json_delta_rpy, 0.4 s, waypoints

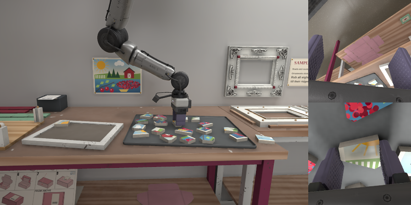R -145 -226 26, 0 0 -100, -61 -79 0, 53. L 525 -64 276, 0 0 -100, 0 -100 0, 94. Base. Camera 530 309 292, -68 -70 -21, -71 70 1

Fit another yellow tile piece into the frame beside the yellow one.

{"right": {"position": {"x": 27.3, "y": -18.9, "z": 35.6}, "rotation": {"roll": 0.0, "pitch": 0.0, "yaw": -4.6}, "grip": 0.53}, "left": {"position": {"x": 0.1, "y": -0.1, "z": 0.1}}, "base": {"forward": 0.1, "left": 0.0, "turn_left": 0.0}}
